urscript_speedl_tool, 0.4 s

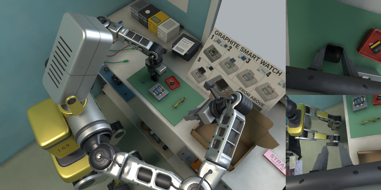R 140 768 351, -58 79 20, 64 30 70, 26. L 20 999 696, 0 100 0, 66 0 -75, 40. Base. Camera 1017, -4 86 50, 100 5 0

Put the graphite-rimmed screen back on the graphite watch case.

speedl(in_tool([0.000, 0.000, 0.000, 0.00, 0.00, 0.00]), a=5) # right
rq_move(194) # right
speedl(in_tool([0.000, 0.001, -0.037, 0.00, 0.00, 0.00]), a=5) # left
rq_move(255) # left
set_base([0.000, 0.000, 0.000])
